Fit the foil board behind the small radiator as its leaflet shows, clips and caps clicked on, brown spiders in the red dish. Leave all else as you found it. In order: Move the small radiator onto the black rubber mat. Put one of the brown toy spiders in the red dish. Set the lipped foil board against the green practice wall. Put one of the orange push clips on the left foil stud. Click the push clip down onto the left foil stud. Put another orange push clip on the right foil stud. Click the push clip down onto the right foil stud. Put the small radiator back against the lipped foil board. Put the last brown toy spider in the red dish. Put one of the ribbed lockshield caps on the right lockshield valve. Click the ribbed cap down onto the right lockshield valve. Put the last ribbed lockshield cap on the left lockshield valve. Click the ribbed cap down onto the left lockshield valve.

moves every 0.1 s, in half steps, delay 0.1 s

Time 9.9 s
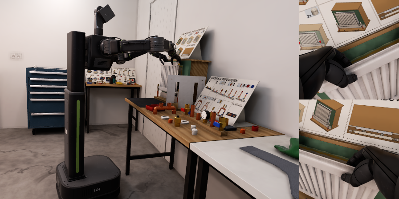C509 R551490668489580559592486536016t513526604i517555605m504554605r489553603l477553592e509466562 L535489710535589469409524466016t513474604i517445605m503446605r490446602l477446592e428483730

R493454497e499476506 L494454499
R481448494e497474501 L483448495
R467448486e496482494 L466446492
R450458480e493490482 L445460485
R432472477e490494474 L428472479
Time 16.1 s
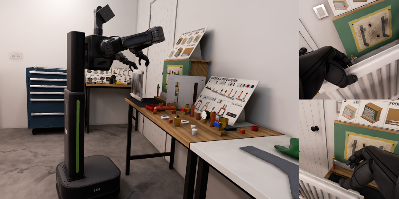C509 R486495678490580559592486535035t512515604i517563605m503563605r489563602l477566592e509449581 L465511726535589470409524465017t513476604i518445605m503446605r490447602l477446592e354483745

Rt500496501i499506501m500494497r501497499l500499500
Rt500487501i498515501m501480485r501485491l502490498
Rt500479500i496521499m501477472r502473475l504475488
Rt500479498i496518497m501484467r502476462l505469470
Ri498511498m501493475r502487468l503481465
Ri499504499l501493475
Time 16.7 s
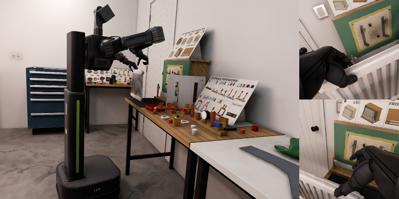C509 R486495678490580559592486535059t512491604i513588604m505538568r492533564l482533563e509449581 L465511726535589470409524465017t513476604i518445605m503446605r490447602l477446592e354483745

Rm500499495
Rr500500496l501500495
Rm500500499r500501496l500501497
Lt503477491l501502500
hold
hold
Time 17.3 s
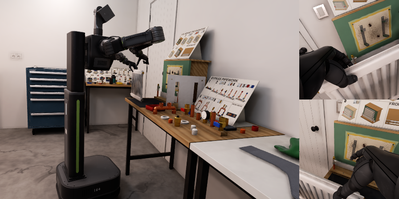C509 R486495678490580559592486535061t512489603i513589604m505537563r492534556l482533550e509449581 L465511726535589470409524466017t513476604i517445605m503446605r489447602l477446592e354483745

hold
Lt503476491i499510497m500506498r500504499
hold
hold
hold
hold
hold
Lt503478492i500510497
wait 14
R539488506499498487500t501504501i500496501
R577476514498494471500t501510500i500490498
R609468521496492459500t500513495i500485490e497494477
R617466523496492455500t500514488i500486487e497494481
R619468522497492453500t500511488i500490490e497496488
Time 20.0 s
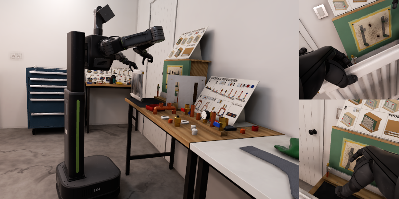C509 R501491682502582557587470540037t513504599i513571596m505537563r492534556l482533550e509448578 L465511726535589470409524466017t513476604i517445605m503446605r489447602l477446592e354483745

R617468523498492451500t501511492i501490496e500498491
R609474521499492452500t500506499i500500499e502506501
R599480519499494452500t500509498i501490497m500500498r500500498l500500498e504510506
R587490516499496454500t500504499i500497500m500500499r499500500l501500500
R577498514499496452500t500505498i501493499r500500499l500500499
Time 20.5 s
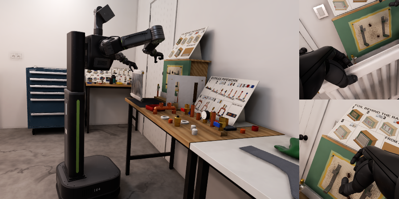C509 R524486687526578556570444545018t513517591i514560590m505537562r492534555l482533549e509449578 L465511726535589470409524466017t513476604i517445605m503446605r489447602l477446592e354483745

R564506513499496452500t500497500i500502501m500500501r500500501l500500501
R556512511499498452500t500499500i500499500
R546518509499498452500i499503501e510534522
R538524508499500452500e510538522
R531532505501500452500e510542522
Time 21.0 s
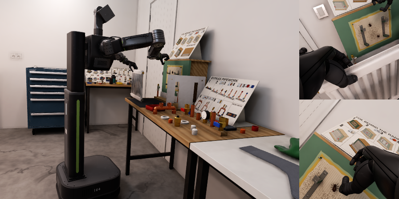C509 R537488690550566556546425547019t513517590i514561592m505537562r492534556l482533550e511455581 L465511726535589470409524466017t513476604i517445605m503446605r489447602l477446592e354483745

R523536503501500452500e509546524
R518540504501500452500e508550526
R514542504501500452500e507552529
R510544502501500452500e505550528
R508546501501500452500e503554532 Lt502479492i500509497l500502499
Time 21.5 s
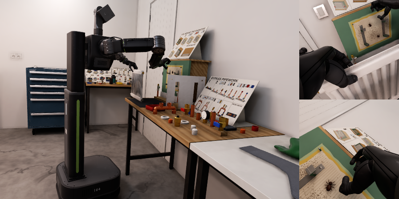C509 R542496691569545556518413547019t513517590i514562592m505537562r492534556l482533550e513465586 L465511726535589470409524466017t513476604i517445605m503446605r489447602l477446592e354483745

R508546501501500452500e502560529
R509548504503500453500e500570526 Le504506500
R515550506503500453500e496578524
R524546510502500455500e493578532 Lt502477491l501501500
R535538520500500465500
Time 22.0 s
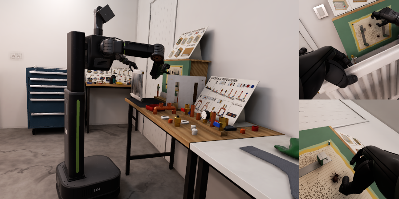C509 R545505693580519557489412545019t513517590i514562592m505537562r492534556l482533550e512479592 L465511726535589470409524465017t513476604i518445605m503446605r489447602l477446591e354484745

R545526526501500478500
R544514528
R536506522
R523500512
hold
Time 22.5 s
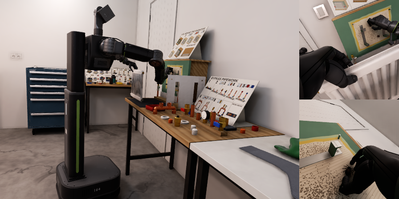C509 R554509699581511557480413545019t513517590i514562592m505537562r492534556l482533550e511485599 L465511726535589470409524465017t513476604i518445605m503446605r489447602l477446592e354484745

R503498499
hold
hold
Rt500502501i500497500
Rt501505501i501495500
Ri501495500
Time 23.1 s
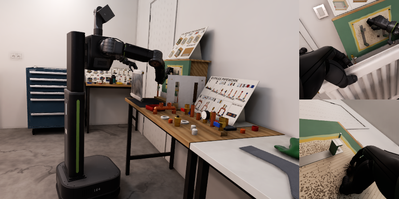C509 R554509699582511557480413545017t514519590i514559592m505537562r492534556l482533550e510485599 L465511726535589470409524465017t513476604i518445605m503446605r489447602l477446592e354484745

Ri501495500
Rt500502500i500500499
Rt500502500
Rt500503500i499502500
Rt500504500
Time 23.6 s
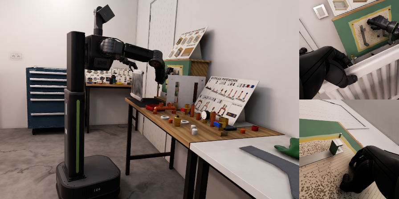C509 R554509699582511557480413545012t515523590i514558591m505537562r492534556l482533550e510485599 L465511726535589470409524465017t513476604i518445605m503446605r489447602l477446592e354484745

Rt500504500
hold
hold
hold
Rt500502500
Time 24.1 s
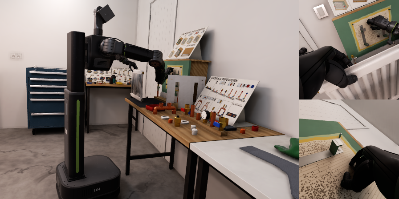C509 R554509699582511557480413545009t515526590i514558592m505537562r492534556l482533550e510485599 L465511726535589470409524465017t513476604i518445605m503446605r489447602l477446592e354484745

hold
Rt500500501
Rt500499500i501497499m500500499r500500499l500500499
Rt500501499i501495499m500500497r500500497l500500498
Rl501500498 Lt503477492i500510497m501506497r500505498l499501500
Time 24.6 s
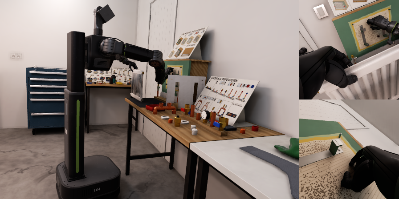C509 R554509699582511557480413545006t515527590i515555591m505537561r492534554l482533549e510485599 L465511726535589470409524465017t513476604i518445605m503446605r489447602l477446592e354484745

Rt500502499i500497499m500500497r500500498l501500498
Ri500498499m500500497r500500498l501500498
Rt500502500r500500498l500500498 Lm500506497l500502500
Ri500499500m500500497r500500498l500500498
Rt500502500i500498500r500500498l500500498
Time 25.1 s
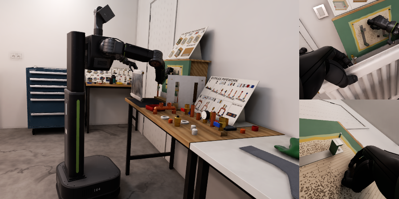C509 R554509699582511557480413545002t515529589i515552590m505537557r492534551l482533546e510485599 L465511726535589470409524465017t513476605i518446605m504446605r489447602l476446592e354484745

Rm500500498r500501498l500501498
Rt500502500i500498500
Rt500502500i500498500 L497494497
Rr500501499 Lt503478491i499509497r501504499l501502499
Rt500502500i500498500
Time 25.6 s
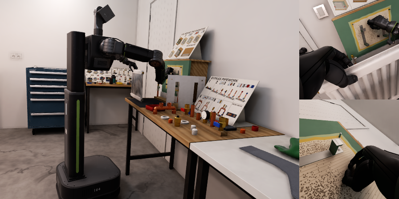C509 R554509699582511557480413545000t515533589i516548590m505537555r492535548l482534544e510485599 L465511726535589470409524466017t513476604i518446605m504446605r489447602l477446592e354484745

hold
Rt500502500i500498500 Lt503476491i500510497
Rt499502502i500497502m500500508r500499507l500499506 Lt503473489i500511496m500507497r501505498l501501500
hold
R496498494t499492501i499505501m500500506
R483496488t499484500i499512500
R468500479t499479499i498515499
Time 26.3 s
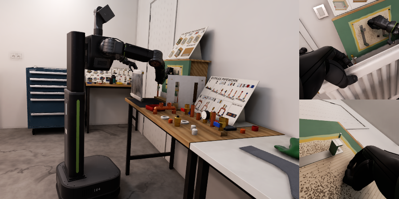C509 R554509699582511557480413545004t514527591i515552592m505536562r492534555l482533550e511485599 L465511726535589470409524465017t513476604i518446605m503447605r490447602l477446592e354484745

R454510467496504494500t499488501e503518464 L499492497
R451528457492510488500t499497500e497542457
R465550454489518480500t500501500i500501500e489564465
R486572457485522474500e481580479
R502584460482526470500e474584489
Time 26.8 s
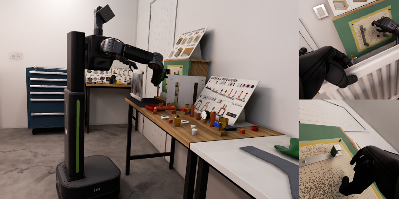C509 R546516691587507549477418552020t514517591i514562591m505536562r492534555l482533550e510493591 L465511726535589470409524465017t513476604i518446605m503447605r490447602l477446592e354484745

R510590463481526468500e469588497
R510590463481528468500e462588501
R509584465482526470500e461582505
R506558472e470556504
R503530484493510490500
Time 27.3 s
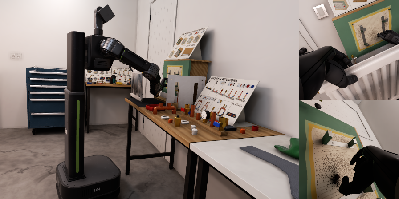C509 R549533684594493533471431566020t514517591i514562591m505536562r492534555l482533550e503510591 L465511726535589470409524465017t513476604i518446605m503447605r490447602l477446592e354484745

Lt503474490m501506497
hold
hold
R501496498
R516494503498500499500
R532492507495500498500
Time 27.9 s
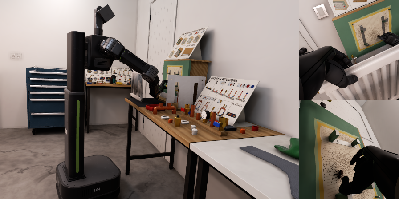C509 R549534684595492532472432568020t514517591i514562591m505536562r492534555l482533550e502511591 L465511726535589470409524465017t513476604i518446605m504447604r490447602l477446592e354484745

R544490510493500497500
R543490512493500497500
R537492510
R528494506
R516496503
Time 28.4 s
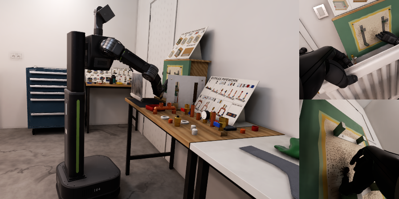C509 R558533686594491532470436570020t514517591i514562591m505536562r492534555l482533550e503509596 L465511726535589470409524465017t513476604i518446605m504447604r490447602l477446592e354484745

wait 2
Rt500501500
hold
Ri500500501
Rt500505501i500496501
hold
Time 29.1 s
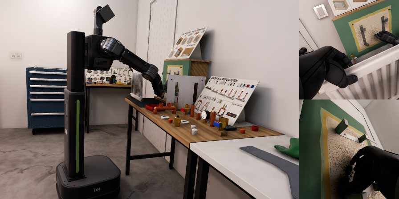C509 R559533687594492532470436571019t514517590i514561591m505536562r492534555l482533550e503509596 L465511726535589470409524465017t513476604i518446605m504447604r490447602l477446592e354484745

Ri501495500
Rt501502500i501495500
Rt501502500i501495500
Rt501502500i500496500 Lt504474490i499510497
Rt500499500i499500500
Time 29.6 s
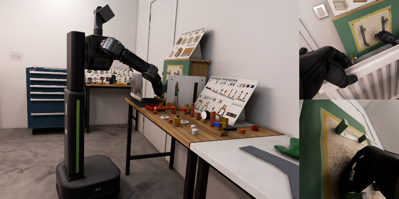C509 R559533687594492532470436571011t514522590i515555591m505536562r492534555l482533550e503509596 L465511726535589470409524465017t513476604i518446605m504447604r490447602l477446592e354484745

Rt500502499i500498499m500500499r500500499l500500499
Ri500497499m500500497r500500497l501500498
Rt501504499i501496499
Rm500500497r500500498l501500498
Rm500500497r500500498l500500498 Lt504475491r500504498
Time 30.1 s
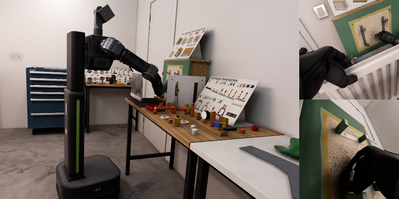C509 R559533687594492532470436571010t514523590i515554591m505536560r492534553l483533548e503509596 L465511726535589470409524466017t513476604i517446605m504446605r490447602l477446592e354484745

hold
Rm500500497r500500498l500500498 Lt504476491
L499494497i500510497m500505498
Ri500495499m500500498r500500498l500501498 Lt504477491i500509497
Lt504477492r500503499
Re493516497
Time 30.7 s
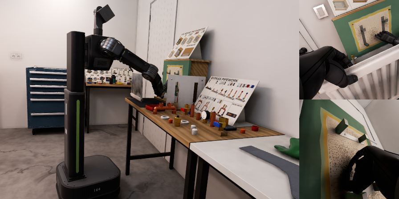C509 R559533687594492532470436571010t514523590i515555591m505537555r492534549l482534545e503509596 L465511726535589470409524466017t513476604i518446605m504446605r489447602l477446592e354484745

Rt500502499m500501499r499501499e481536488
Re471550485 Lt503478492
Re464556487 Li500508497r501504499
Re460556491 Lt503479492
Re458556497
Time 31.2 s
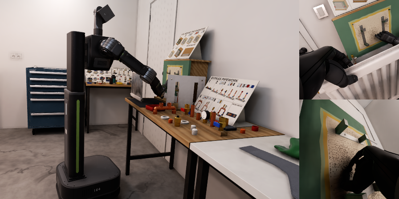C509 R559533687594492532470436571010t515523590i515554591m505538554r491535548l482534544e497518593 L465511726535589470409524466017t513476605i518445605m504446605r489447602l477446592e354484745

Re455552502 Lt504477491i499509497
Re455550509 Lt504475490i499511497m500506497r500505498
R502498496501500498500e453546512 Lt504474489
Re453542517
R501498494e455538517 Lt504474490
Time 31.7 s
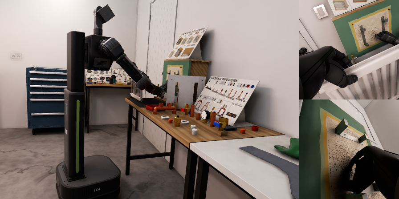C509 R559533687594492532470436571010t515523590i515554591m505538554r491535548l482534544e488528594 L465511726535589470409524466017t513476604i517445605m504446605r489447602l477446592e354484745

R485500489e457534503
R467502481500500500500e460534482 Lt504476491
R441504465497498503500 Lt503477492i500510497m500505498
R426504446493496506500 Lt503478492i500509497r501504499
R422508418486488511500 Lt503479492
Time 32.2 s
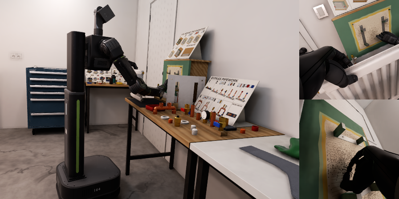C509 R553534684594493533470436571010t515523590i515554591m505538554r491535548l482534544e478536587 L465511726535589470409524466017t513476605i518446605m504446605r489447602l477446592e354484745

R428512394480482520500t498502499i501495498r500501500 Lt503480493i500508497
R433516379474478524500
R435518375471476527500e470470340 Lt503478492i499509497
R435518373471474527500e479448343 Lt503476491i499510497r500505498
R437518374471474527500 Lm500506498
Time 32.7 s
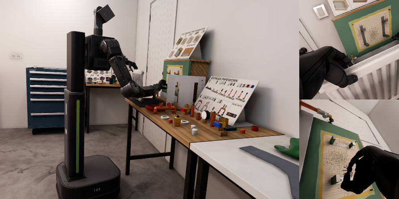C509 R538538663589513544470444577010t513523590i515554592m505538554r491536548l482534544e470535556 L465511726535589470409524466017t513476604i517445605m504446605r490447602l477446592e354484745

R441520376469476526500 Lt504475490
R444522379468476528500
R449524382466478529500 Lt504476491
R455526384464480528500
R460530386462484527500
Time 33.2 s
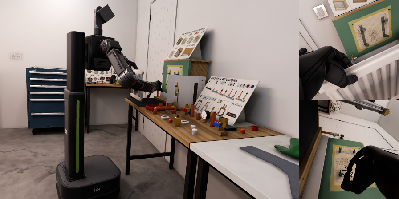C509 R526543638575540552466456583010t513523590i515554592m505538554r491536548l482534544e474508529 L465511726535589470409524466017t513476604i517445605m503446605r489447602l477446592e354484745

R468534390461486524500 Lt503478492i500509497m500505498
R476538396459490524500
R485540400458494521500
R492542405454496519500
R496544409454498519500
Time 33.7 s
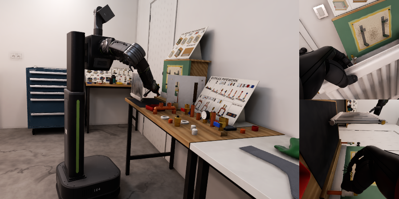C509 R520552616563565543464475590010t513523590i515554592m505538554r491536548l482534544e482478523 L465511726535589470409524466017t513476604i517445605m503446605r489447602l477446592e354484745

R500546410453498519500e525426518
R501544418456500516500e527436523
R500532441467500510500e523456521
R498516469482500505500e514474513
Re505492504
